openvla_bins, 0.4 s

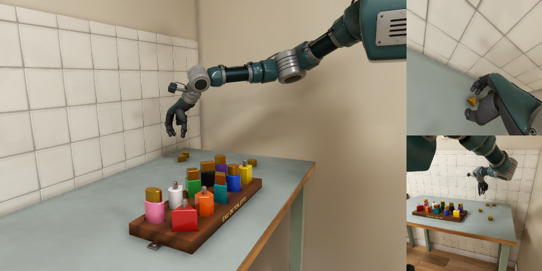R -95 -8 1087, 3 98 18, -72 -11 69, 42, tips 15 18 124, 24 76 126, 6 75 125, -10 40 66, -22 39 59. Base. Camera 316, -3 -98 -18

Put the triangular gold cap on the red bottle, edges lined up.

132 157 184 128 168 137 112 128 128 128 128 128 128 128 128 128 128 128 128 128 128 128 128 128 128
